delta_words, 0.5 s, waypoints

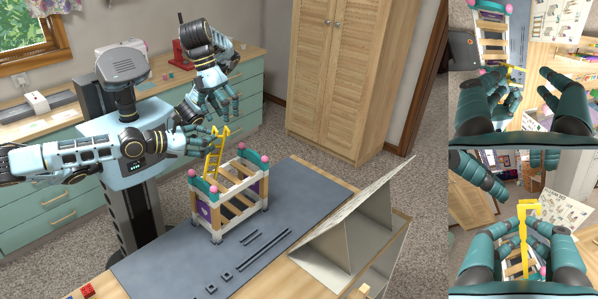R -62 541 835, 90 23 37, 36 9 -93, 5, tips 18 -12 130, 19 10 130, -19 11 130, -19 -10 131. L -24 465 846, 27 94 -21, 66 -34 -67, 49, tips 18 33 131, 19 -32 131, -19 -37 130, -19 33 131. Base. Camera 923, -2 57 82, 100 4 0

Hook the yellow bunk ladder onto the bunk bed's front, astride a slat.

R right 0 tipaway 0 close 5t500523488i500469480m500467478r500534476 L left 4 up 3 away 5 tipaway 3 ccw 7 tipright 4 open 1t500500500i500499500m500504501r500500500 B500500500
